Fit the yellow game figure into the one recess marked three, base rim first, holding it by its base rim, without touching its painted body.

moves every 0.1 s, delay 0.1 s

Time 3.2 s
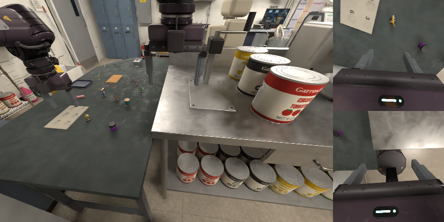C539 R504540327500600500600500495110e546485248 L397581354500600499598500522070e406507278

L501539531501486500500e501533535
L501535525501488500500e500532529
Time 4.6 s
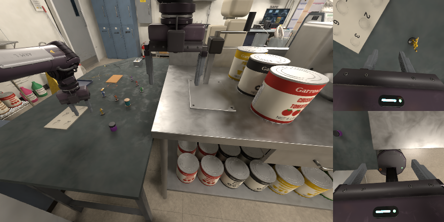C539 R504540327500600500600500495110e546485248 L398600367500600500590500543050e406521291

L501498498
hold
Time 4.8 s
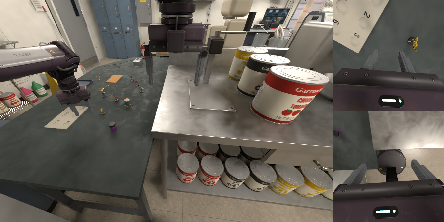C539 R504540327500600500600500495110e546485248 L398600366500600500590500543050e406521291

hold
B501500496
B504501483
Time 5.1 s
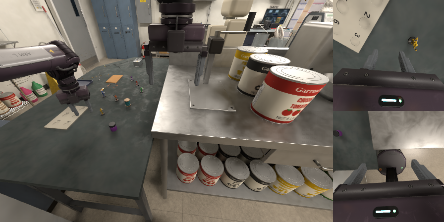C539 R504540327500600500600500495110e546485248 L398600366500600500590500543050e406521290

B506502469
B507503464
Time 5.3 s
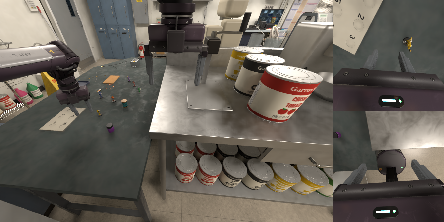C539 R504540327500600500600500495110e546485249 L398600367501600500590499543050e406521290

B506502472
hold
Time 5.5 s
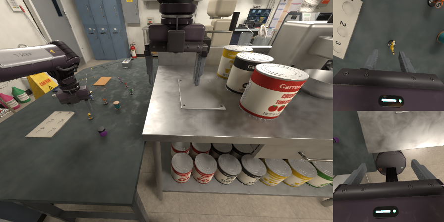C539 R504540327500600500600500494110e546485248 L398600366500600500590500543050e406521289

hold
hold
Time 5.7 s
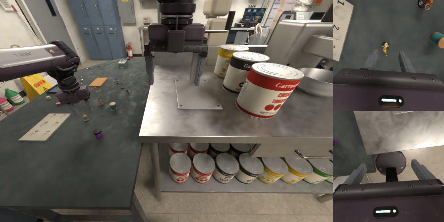C539 R504540327500600500600500495110e546485247 L397600366500600500590500543050e406520290

hold
hold
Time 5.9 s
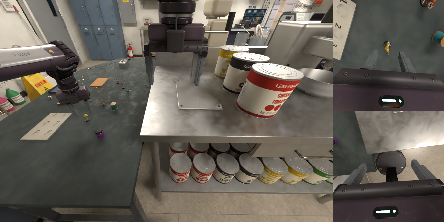C539 R504540327500600500600500495110e547485248 L397600366500600500590500543050e406521291

R502500500 L500509501500497500486
L497519501500493500500
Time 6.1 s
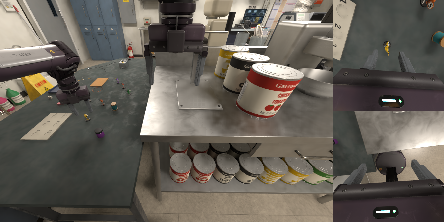C539 R504540327500600500600500494110e546485248 L398600367500600500590500543050e406521291

R500499498 L497522500500491500500
L499521499500492501500
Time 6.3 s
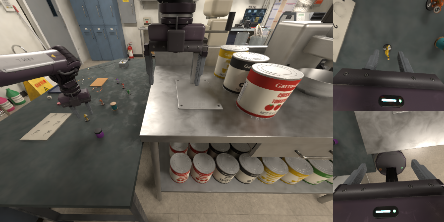C539 R504540327500600500600500495110e546485248 L396607367500600500586500551036e405524292

L500515499
L501509499
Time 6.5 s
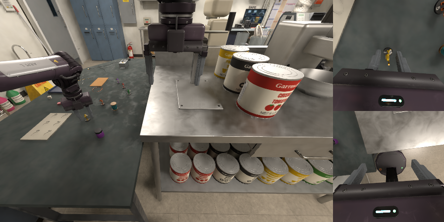C539 R504540327500600500600500495110e547485248 L396610367500600500584501553036e404525292

L501505498
L501503498
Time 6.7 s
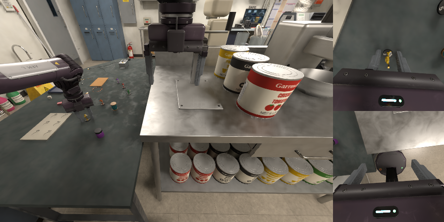C539 R504540327500600500600500495110e546485248 L396612367500600500584501554036e404526292

L501502499
hold
